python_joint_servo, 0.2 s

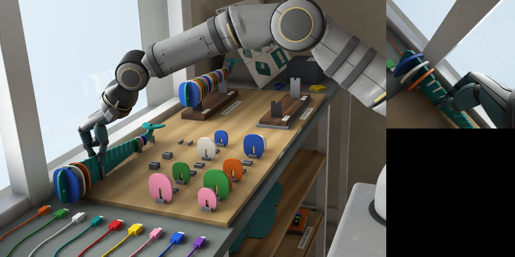R joints 1 44 12 68 -21 33 19, 668 74 61, 0 0 -100, 100 0 0, 0, tips 13 32 104, 14 45 106, 6 37 54. Torso joints 517. Base. Camera 52 847 457, 42 -84 -34, -90 -43 -6
arm.servo_j([0.011, 0.763, 0.212, 1.188, -0.367, 0.579, 0.335])
arm.gripper.move(0.000)
arm.move_thumb(0.013, 0.032, 0.104)
arm.move_index(0.014, 0.045, 0.106)
arm.move_middle(0.006, 0.037, 0.054)
torso.move(0.517)
base.move(0.000, 0.000, 0.000)

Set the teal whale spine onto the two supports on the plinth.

arm.servo_j([0.015, 0.753, 0.217, 1.184, -0.363, 0.593, 0.329])
arm.move_thumb(0.014, 0.043, 0.101)
arm.move_index(0.016, 0.033, 0.101)
arm.move_middle(0.006, 0.038, 0.053)
